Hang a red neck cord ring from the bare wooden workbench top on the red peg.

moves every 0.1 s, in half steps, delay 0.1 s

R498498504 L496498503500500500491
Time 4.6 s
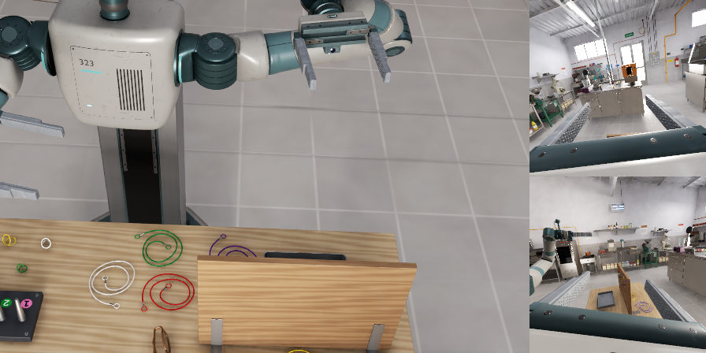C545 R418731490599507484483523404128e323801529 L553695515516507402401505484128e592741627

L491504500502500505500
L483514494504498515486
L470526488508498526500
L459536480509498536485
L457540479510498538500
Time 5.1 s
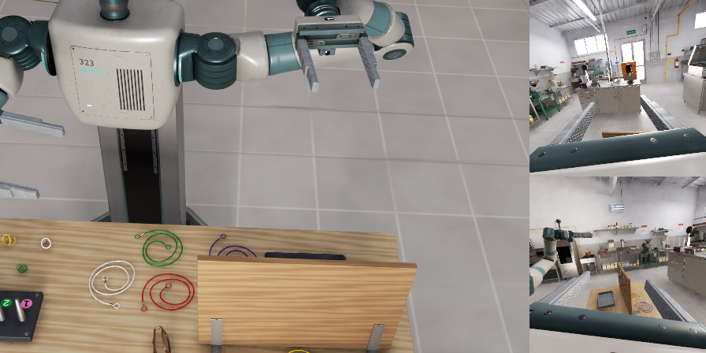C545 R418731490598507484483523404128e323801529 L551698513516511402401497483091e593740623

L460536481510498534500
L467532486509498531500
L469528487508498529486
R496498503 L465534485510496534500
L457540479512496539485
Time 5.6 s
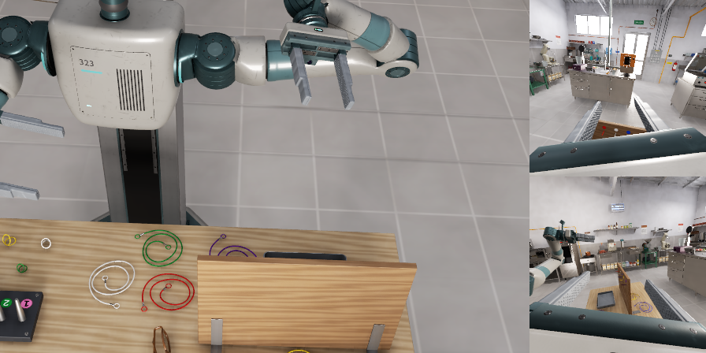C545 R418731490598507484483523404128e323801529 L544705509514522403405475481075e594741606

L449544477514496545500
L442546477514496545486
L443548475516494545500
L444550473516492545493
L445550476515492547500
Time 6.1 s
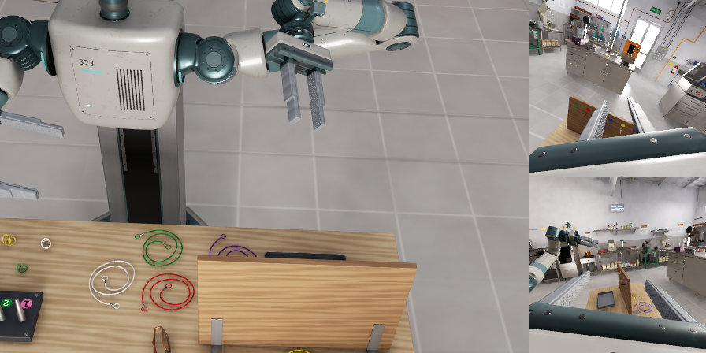C545 R417731490598507484483523404128e323801529 L534714504510535407417451473039e592726612

L444550477515492547500
L444550477518490546500
L445548476518488544500
L445548476518486544500
L445548476518486544500
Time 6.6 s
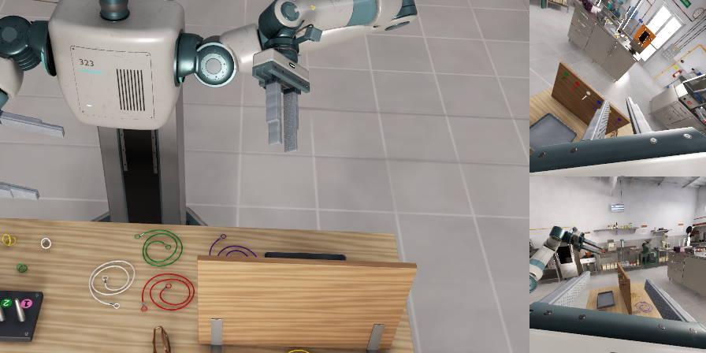C545 R418731490598507484483523404128e323801529 L523725499503548412439432460040e586711610

L444548477519486543500
L446550478519484543500
L445554480520482541500
L444558482520482541500
L443562486521480539500
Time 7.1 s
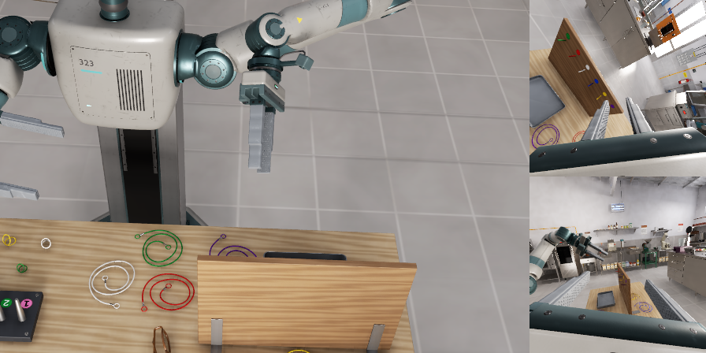C545 R418731490598507484483523404128e323801529 L513736494497560420466424444040e580698603

L443568490521478539500
L441576494522478537500e472468433
L442582496522476537496
L440588500525476536500
L439594502524474534493
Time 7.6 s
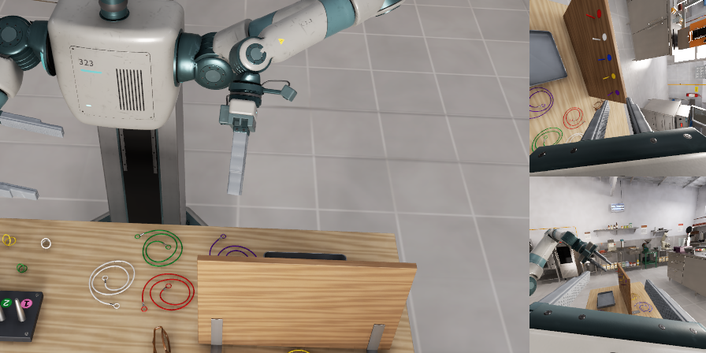C545 R417731490598507484483523404128e323801529 L501750492492570429496429430035e574690592

L437600507526474535500
L438606510525472532496
L438612514527472531500
L436618518527472531497e460510390
L435622520527470531500e461524383
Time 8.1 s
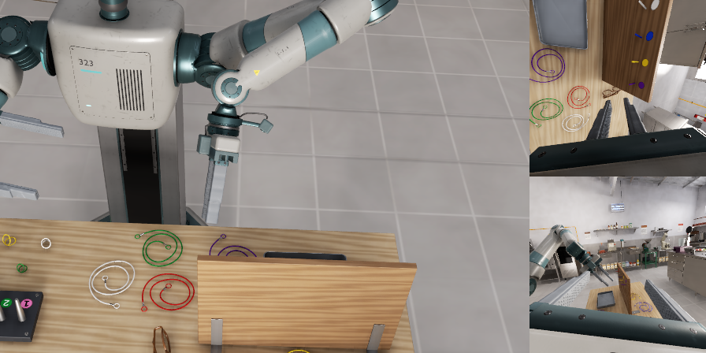C545 R417731490598507484483523404128e323801529 L490769492489579440522443421029e566686575

L433622519527470531497e463536380
L435624520528470529500e463548380
L435622520528470529497
L432622521528470529500
L432622521528470529497
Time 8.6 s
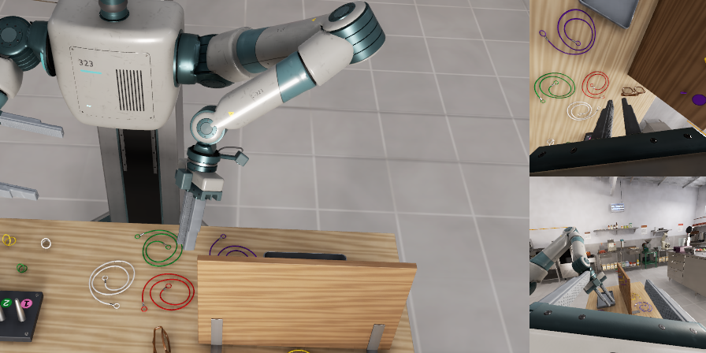C545 R417731490598507484483523404128e323801529 L476797496483587454551468420020e557692552

L432622521528470529500
L435618520525470530500
L443604517523474527500e489606421
L454582513518478522500
L471552510
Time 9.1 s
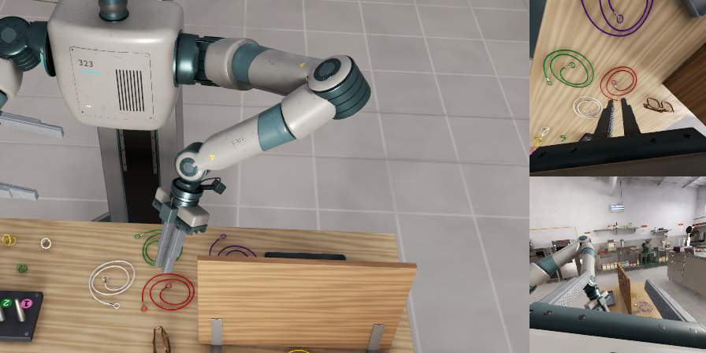C545 R417731490598507484483523404128e323801529 L464820499474591467570494429017e551710531

L484526506505494507500
L493508505503498504500
hold
hold
hold
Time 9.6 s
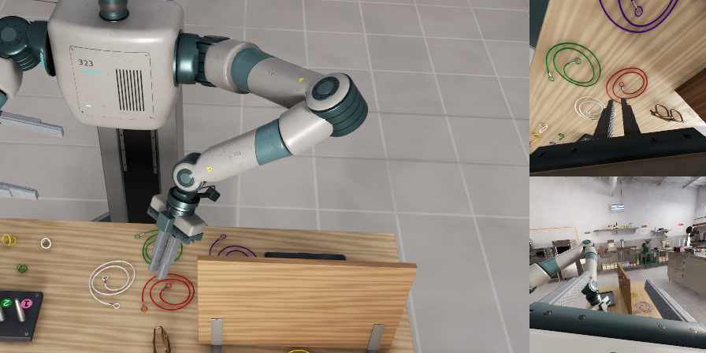C545 R417731490599507484483523404128e323801529 L461825500471591469574500432017e551717527

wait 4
L503508499
L505520494500498500500
L508530488500496500500
L509534486
L509534486498496499500
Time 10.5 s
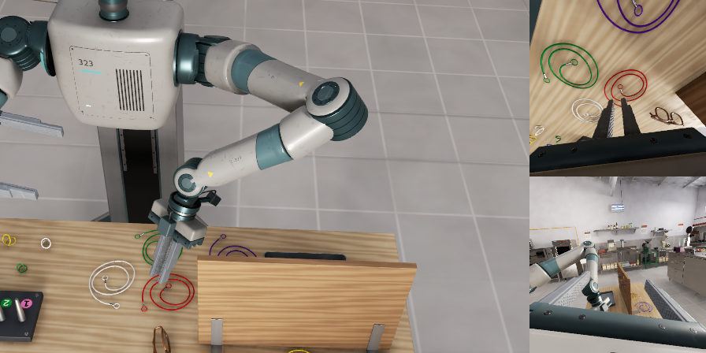C545 R417731490599507484483523404128e323801529 L462828499472591469574500433017e551719526

L508534488498496499500
L506530492
L504526495500498500500e492518489
L501520498e487508489
L499514502e489502490
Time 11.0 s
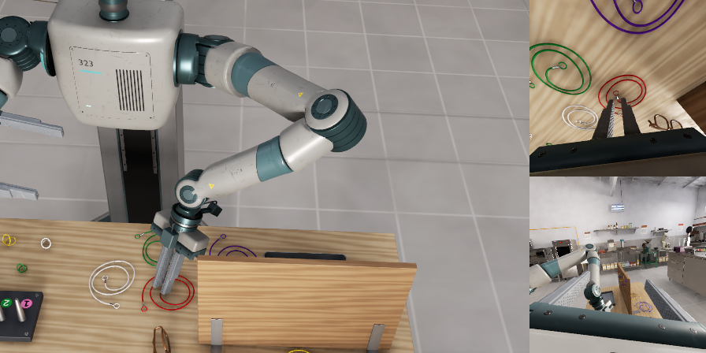C545 R417731490599507484483523404128e323801529 L463835496472591468576500435017e551725524

L498508504e490500493
hold
hold
L501502503
hold
L501502503500500500484
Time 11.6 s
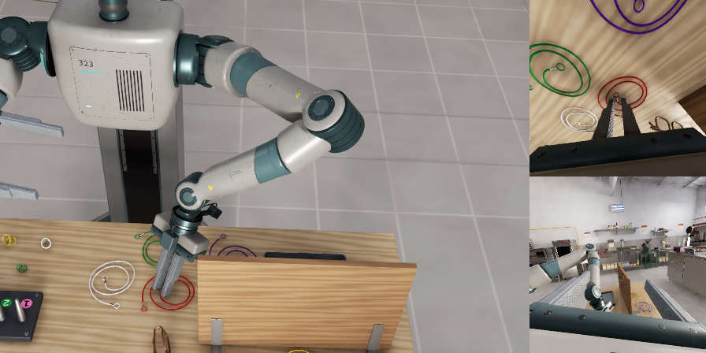C545 R417731490599507484483523404128e323801529 L463836496472591468576500435016e550725523

hold
hold
hold
L502494501
L502480501
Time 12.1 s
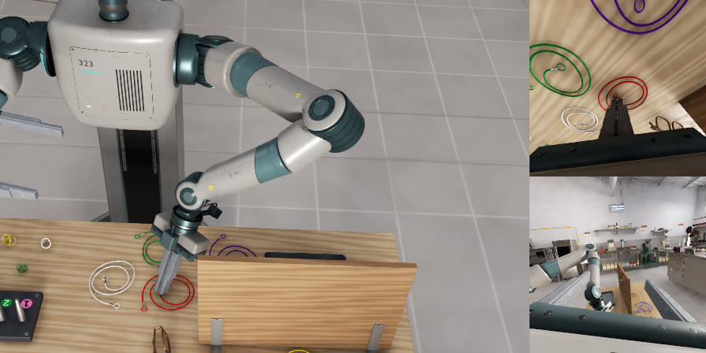C545 R417731490599507484483523404128e323801529 L463836497472590468576500434003e550725523

L501450503
L500414504
L501386507
L501372507
L501388507
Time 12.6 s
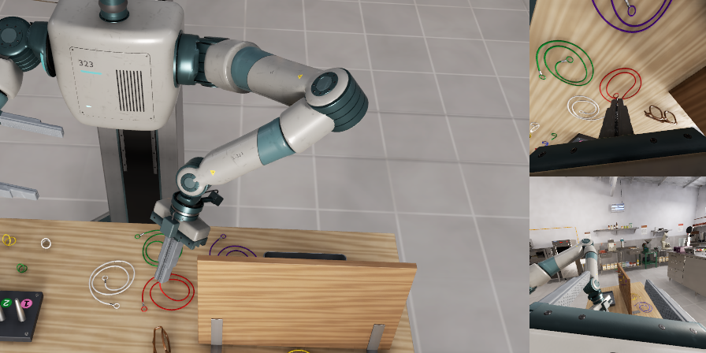C545 R417731490599507484483523404128e323801529 L463823497472590468576500435003e550715528

L502428505
L501464503
hold
hold
L499498502
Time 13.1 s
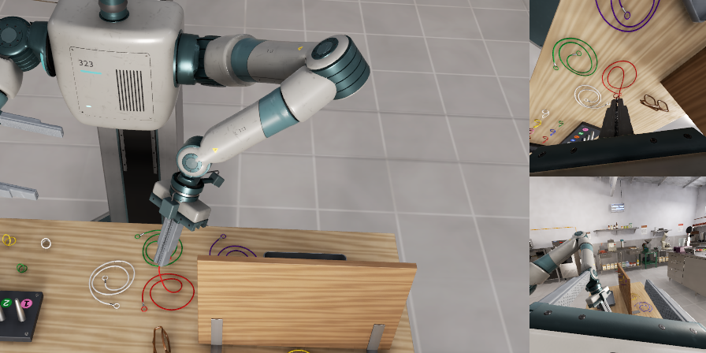C545 R417731490599507484483523404128e323801529 L464811497472591468576500435003e550701536

L503496504
L519482502496506494500e508488515
L539464501491514487500e530490534
L564440502484522479500e549486559
L581424502480528473500e558478582
L592414502479530470500
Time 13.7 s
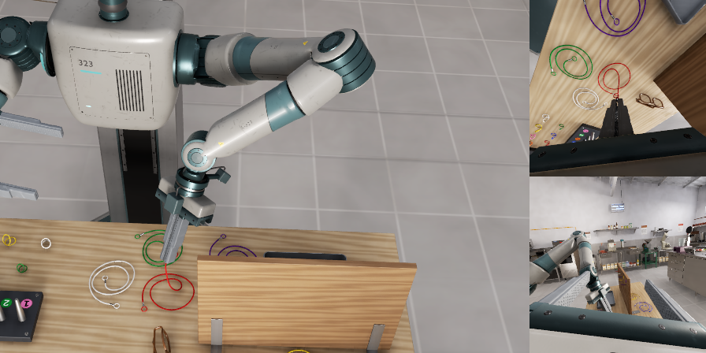C545 R417731490599507484483523404128e323801529 L469807497475591466571493430003e554699541

L597410502478532467500
L599408501476532466500
R499498502 L599406501476534466500
L599406501476534466500
L599406501476532466500e560518611
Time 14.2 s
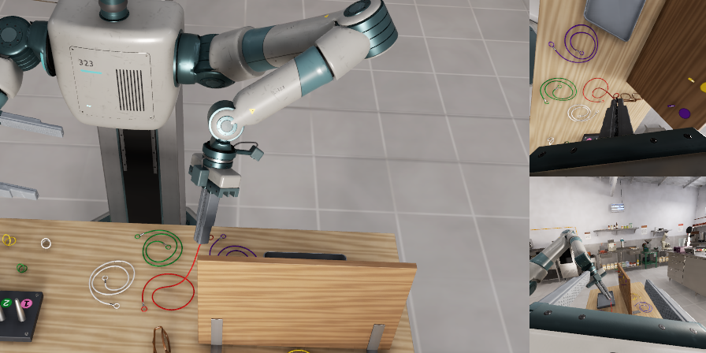C545 R417731490599507484483523404128e323801529 L488789497485588456550468420003e567695563

L599406501476532466500e560534605
L598406500476532466500e559548599
L596408500476532466500e556560591
L594414499476532466500
L592424498477532465500
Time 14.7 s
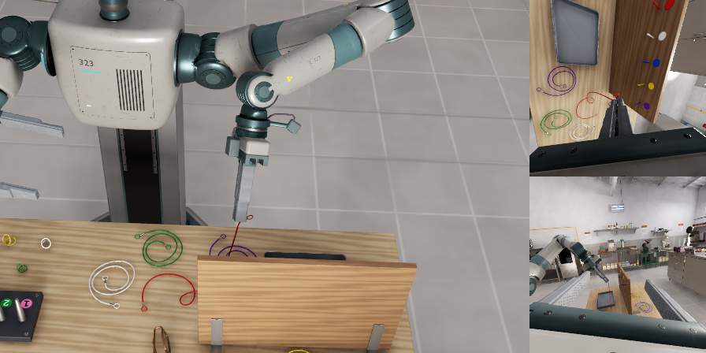C545 R418731490599507484483523404128e323801529 L507771496492582444522447418003e580702585

L590434497477532465500
L587446495476532466500
L582456495476532466500
L576470495475532468500
L568480493477530469500
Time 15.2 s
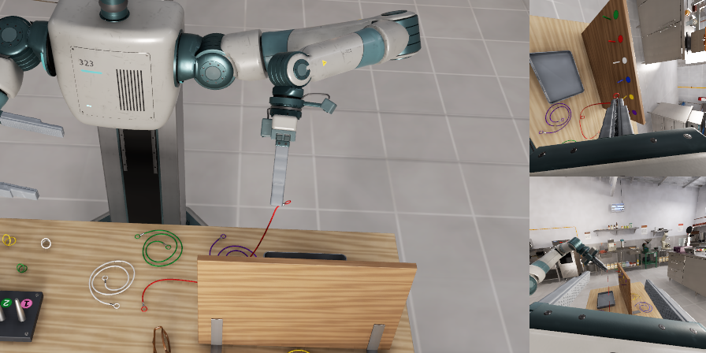C545 R418731490599507484483523404128e323801529 L525758495494574432490432427003e591725597

L562492490477530469500e507724444
L561504489478530467500e486718438
L562518490478530467500e471704455
L563528493476530466500
L562538492476530466500
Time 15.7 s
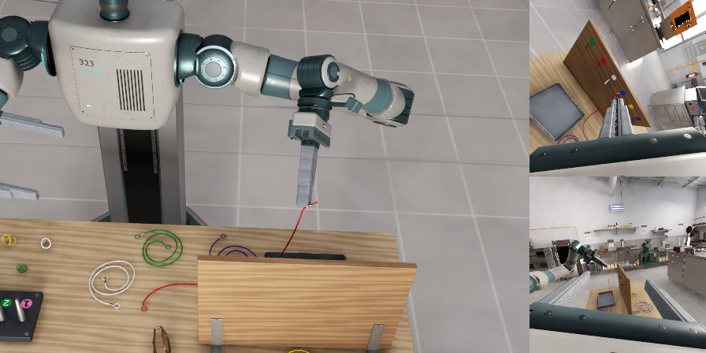C545 R418731490598507484483523404128e323801529 L538757493492563423460427445003e592769587

L560544491476530466500
L558550490476530466500
L556550489476530466500
L555552491476532466500
L554550490476532466500
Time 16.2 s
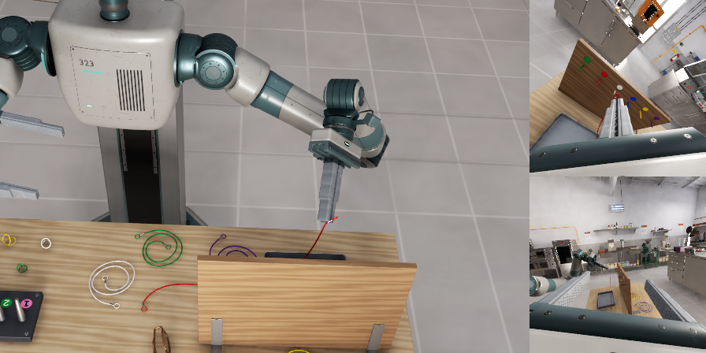C545 R418731490599507484483523404128e323801529 L550765490486552415434431469003e582801588

L548554488479530470500
L542556482481524475500
L527554480485518481500
L517548479490512489500
L507534486495506493500
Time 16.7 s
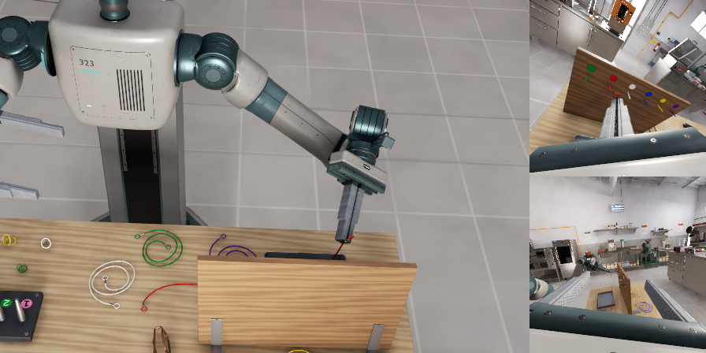C545 R418731490599507484483523404128e323801529 L559777487478543412418443493003e573817595

L502518492
hold
hold
hold
hold
hold
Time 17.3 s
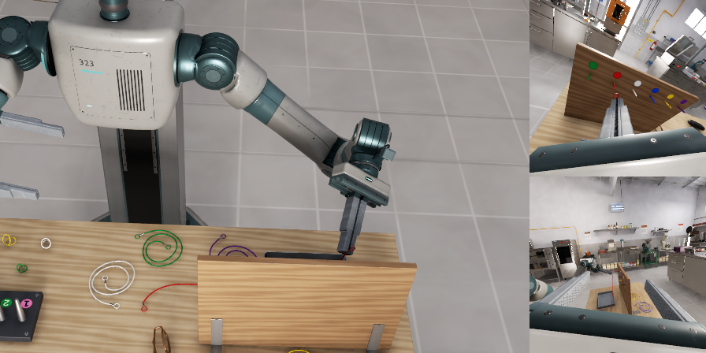C545 R418731490599507484483523404128e323801529 L560781484477541412417445496003e571820596

hold
L496494503
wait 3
L498500490
L500504478e498500481
L500506469
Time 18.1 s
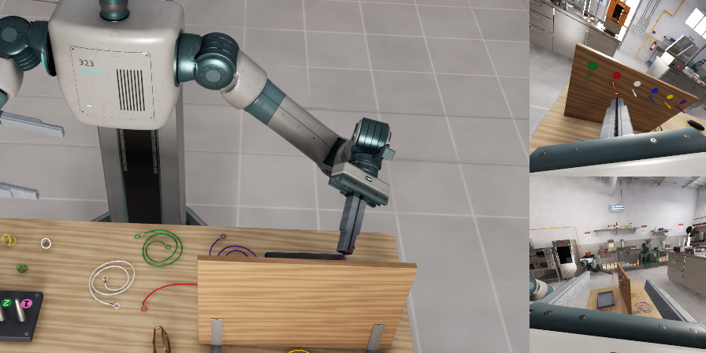C545 R418731490599507484483523404128e323801529 L560781484477541412417445496003e571820596

L499508466
L499506470
L498502477
L498502481
L499502484
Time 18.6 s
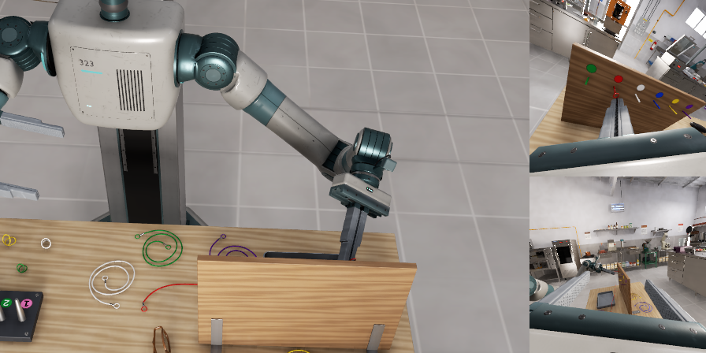C545 R418731490598507484483523404128e323801529 L560783478477541412417445496003e571819592

L500502482
L499502479
L499502479
L499502479
L498502486
